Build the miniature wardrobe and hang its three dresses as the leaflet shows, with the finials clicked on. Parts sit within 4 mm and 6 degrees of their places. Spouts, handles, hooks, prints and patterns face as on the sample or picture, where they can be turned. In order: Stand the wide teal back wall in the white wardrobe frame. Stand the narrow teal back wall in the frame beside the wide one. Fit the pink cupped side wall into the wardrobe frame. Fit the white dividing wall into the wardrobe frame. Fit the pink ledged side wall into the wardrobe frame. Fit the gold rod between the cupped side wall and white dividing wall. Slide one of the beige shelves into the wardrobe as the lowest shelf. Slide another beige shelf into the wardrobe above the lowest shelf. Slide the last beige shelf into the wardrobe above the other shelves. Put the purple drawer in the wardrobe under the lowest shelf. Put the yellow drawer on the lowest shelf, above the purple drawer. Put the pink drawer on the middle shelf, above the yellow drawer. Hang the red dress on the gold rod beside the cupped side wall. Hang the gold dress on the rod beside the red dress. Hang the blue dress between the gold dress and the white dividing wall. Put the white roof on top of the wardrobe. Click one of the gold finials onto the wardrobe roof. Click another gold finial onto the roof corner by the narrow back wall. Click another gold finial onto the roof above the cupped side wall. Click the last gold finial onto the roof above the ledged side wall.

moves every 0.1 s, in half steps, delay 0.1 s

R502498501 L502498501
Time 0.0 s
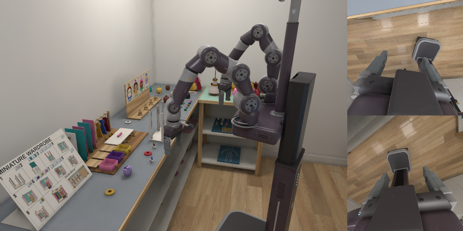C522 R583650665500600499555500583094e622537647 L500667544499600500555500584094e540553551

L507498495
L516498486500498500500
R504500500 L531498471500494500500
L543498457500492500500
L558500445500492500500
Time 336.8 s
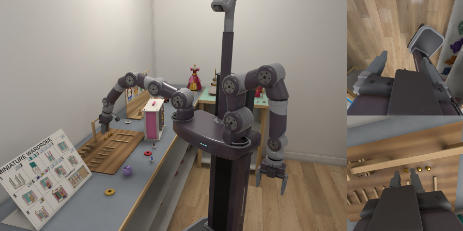C522 R383702663476597506527500596029e444600636 L607689494500600500414500551094e595564506

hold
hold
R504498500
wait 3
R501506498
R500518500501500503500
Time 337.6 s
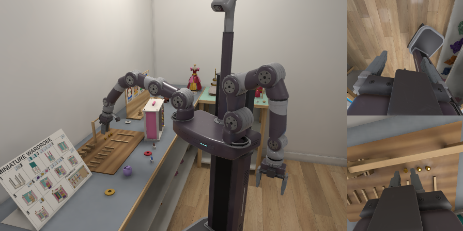C522 R384702663476597506527500596029e444600636 L607689494500600500414500551094e595564506

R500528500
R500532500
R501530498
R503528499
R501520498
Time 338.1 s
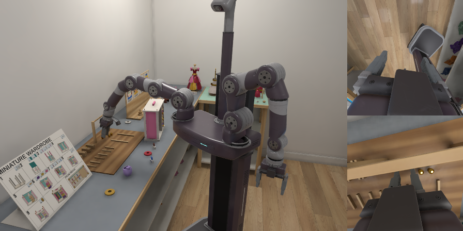C522 R383710663475597506527501596029e443606637 L607689494500600500414500551094e595564506

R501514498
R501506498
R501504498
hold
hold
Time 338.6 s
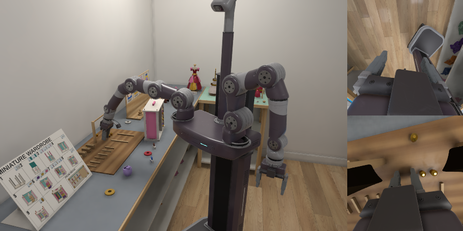C522 R383714663475597507527500596029e443609637 L607689494500600500414500551094e595564506

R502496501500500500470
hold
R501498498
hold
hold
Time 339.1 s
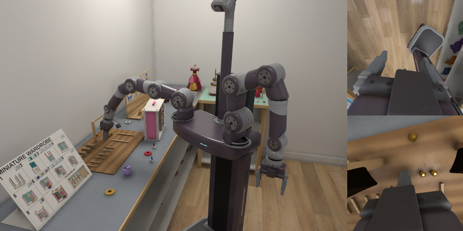C522 R383714664475597507527501596000e443609637 L607689494500600500414500551094e595564506

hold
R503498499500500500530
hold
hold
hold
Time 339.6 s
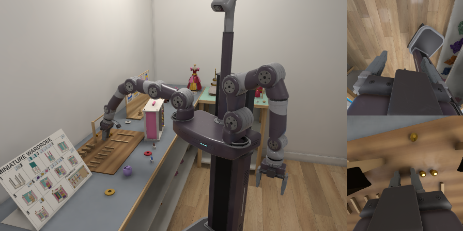C522 R384714663475597506527501596030e443609637 L607689494500600500414500551094e595564506

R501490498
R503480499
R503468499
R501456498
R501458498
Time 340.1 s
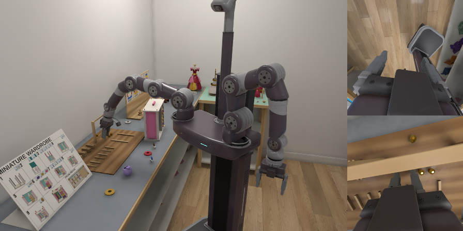C522 R384709663475597507527501596030e443606637 L607689494500600500414500551094e595564506

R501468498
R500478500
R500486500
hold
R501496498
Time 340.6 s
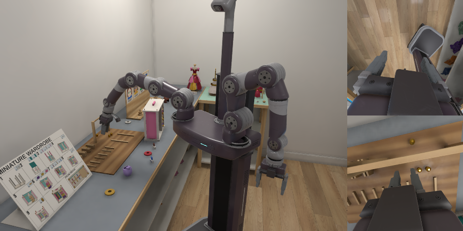C522 R383703664475597506527501596030e444600636 L607689494500600500414500551094e595564506

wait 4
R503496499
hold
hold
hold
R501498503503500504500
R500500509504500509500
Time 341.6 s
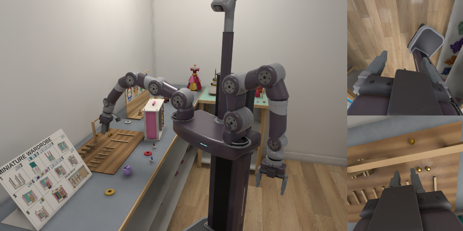C522 R384703664475597506527501596030e444600636 L607689494500600500414500551094e595564506

R496500516505498516500
R494500520506498523500
R489498517505500525500
R484494514506500523500
R484492514508500524500
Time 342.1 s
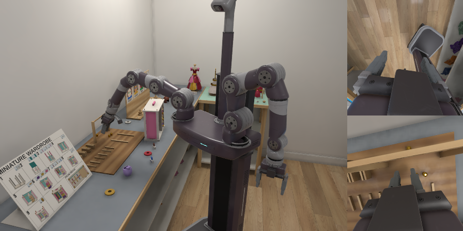C522 R382703668460591511526501596030e446599639 L607689494500600500414500551094e595564506

R480496517509500527500
R476496519509500527500e527542496 Le501500498
R476496519507500526500
R476498519508500524500
R482498513506498519500
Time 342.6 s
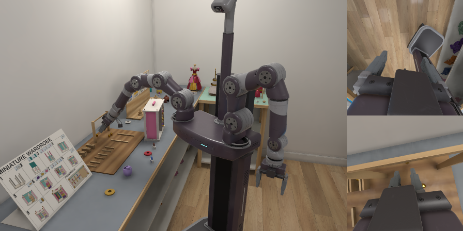C522 R377703673440578517527500596030e452607638 L607689494500600500414500551094e595564506

R487498507502498513500
R493498505501500507500
R496498503502500505500
R497498501
hold
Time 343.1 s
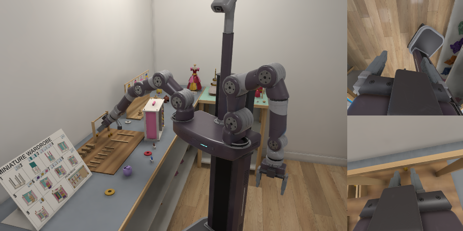C522 R373703676432571519527500596030e456615637 L607689494500600500414500551094e595564506

hold
hold
R494506499
R487516502498500499500
R482522504
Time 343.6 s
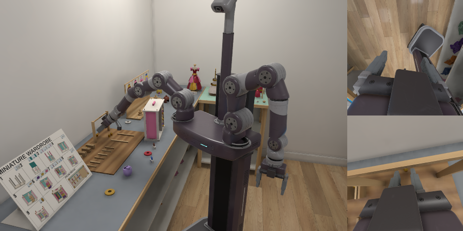C522 R372705676432571519526500596030e456616637 L607689494500600500414500551094e595564506

R478524504
R477522506
R479520505500502500500
R485514503
R490508502
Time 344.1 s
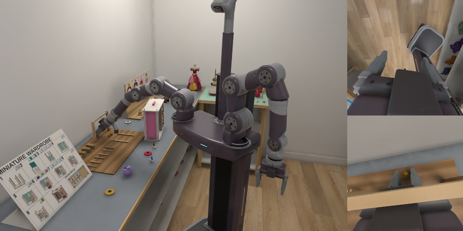C522 R366712677432571518527501596030e451624639 L607689494500600500414500551094e595564506

R493504501
R496502500
hold
R500498500
R500498500500500500470
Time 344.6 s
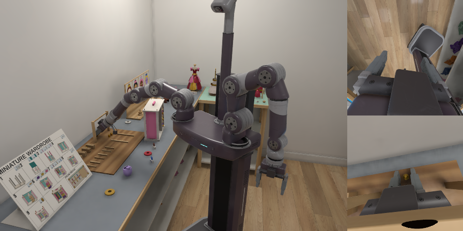C522 R365713678432571518527501596030e449626640 L607689494500600500414500551094e595564506

hold
hold
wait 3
R506488497
R511482497
R513478496
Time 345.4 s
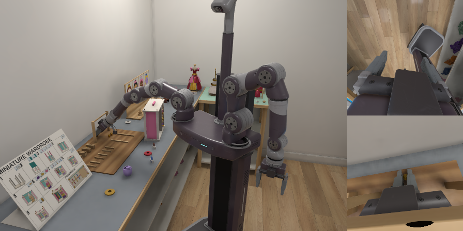C522 R365712678432571518527501596014e449625640 L607689494500600500414500551094e595564506

R516476495
R516476495
R515478492
R515478492
R514474494
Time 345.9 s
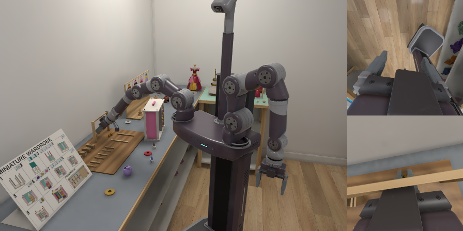C522 R369707677432571519527501596014e452619639 L607689494500600500414500551094e595564506

R511462497
R513452496501500498500
R531450493500504496500
R550454490502508492500
R568450486501512489500
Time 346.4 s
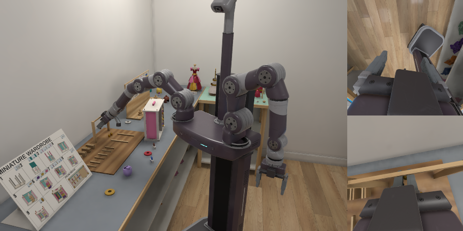C522 R373696676433572520528500596014e456608637 L607689494500600500414500551094e595564506

R581446483500514487500
R590444484500516487500
R591442485502516488500
R589442485504516488500
R589442485504518488500
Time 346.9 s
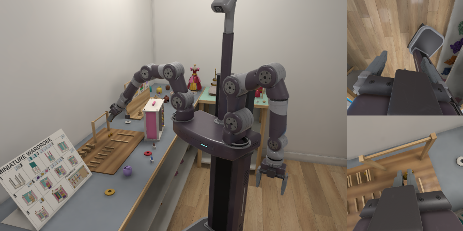C522 R395681672444578529540495591014e469587629 L607689494500600500414500551094e595564506

R588440487503518490500
R587438489504518493500
R586436491506518497500
R584436490507518499500
R574446491504516500500
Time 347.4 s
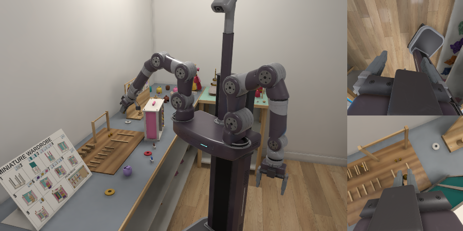C522 R419664670454579541554489583014e487569618 L607689494500600500414500551094e595564506

R565458493504514500500e536450478
R558464496504512502500e525444486
R556472497502510505500e523452490 Le496502503
R556482497501508507500e523462491
R555486499499508511500
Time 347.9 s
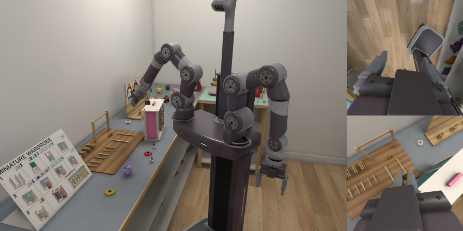C522 R437652668457576549564487576014e499556611 L607689494500600500414500551094e595564506

R552498500497506514500
R547510497494504515500
R533512497495500513500
R519508499496500507500
R510506498498500504500
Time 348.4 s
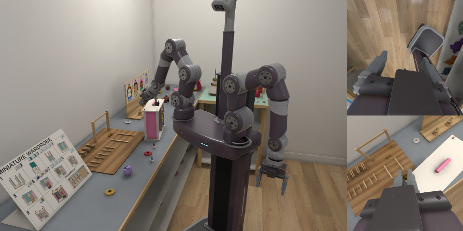C522 R449652667449571548568498574014e504552611 L607689494500600500414500551094e595564506

R505502498499500502500
R501500498499500502500
hold
hold
hold
hold
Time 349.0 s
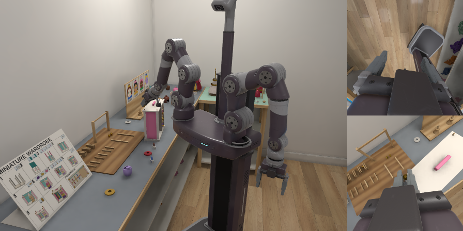C522 R451653667447571547568501574014e504552612 L607689494500600500414500551094e595564506

R498500499
R497500501
R497500501
hold
R498500499
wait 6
R502506501
R502514501
